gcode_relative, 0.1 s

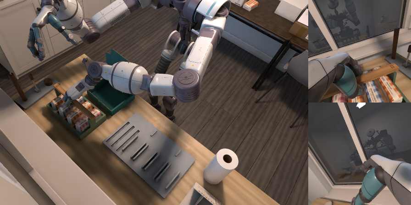R 819 -57 590, 9 82 -56, 99 -2 13, 119, tips 21 -14 152, 30 130 154, 6 130 155. L 779 -123 156, 6 -29 -95, -100 -3 -5, 37, tips 21 -29 154, 34 -87 154, 9 -87 154. Camera 1156 614 1230, -51 -31 -81, -64 76 11

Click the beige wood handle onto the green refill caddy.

T2 G91 G1 X0.0 Y0.0 Z0.0 A-0.2 B0.0 C-0.1 S36.8
